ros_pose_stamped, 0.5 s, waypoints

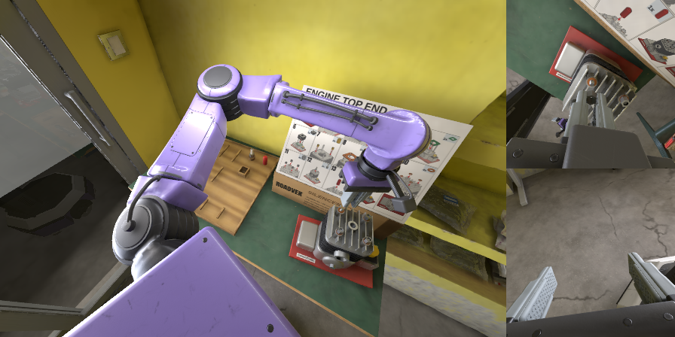R -100 -287 486, -82 0 -57, 0 100 0, 94. L 447 70 1074, -1 -1 -100, 72 -69 0, 12. Base. Head 48 50. Camera 102 56 1489, 43 48 -77, 74 -68 0
right_pose: {position: {x: -0.1005, y: -0.2873, z: 0.4860}, orientation: {x: 0.001, y: -0.886, z: -0.001, w: 0.463}}
right_gripper: {position: 0.0940}
left_pose: {position: {x: 0.4470, y: 0.0699, z: 1.0735}, orientation: {x: 0.921, y: 0.391, z: -0.004, w: 0.002}}
left_gripper: {position: 0.0119}
base: {forward: 0.0000, left: 0.0000, turn_left: 0.000}
head: {pan: 0.829, tilt: 0.872}

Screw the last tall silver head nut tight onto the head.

right_pose: {position: {x: -0.1005, y: -0.2871, z: 0.4862}, orientation: {x: 0.001, y: -0.886, z: -0.001, w: 0.464}}
left_pose: {position: {x: 0.4485, y: 0.0674, z: 1.0636}, orientation: {x: 0.920, y: 0.391, z: -0.005, w: 0.005}}
left_gripper: {position: 0.0000}
base: {forward: 0.0000, left: -0.0001, turn_left: -0.001}
head: {pan: 0.817, tilt: 0.867}
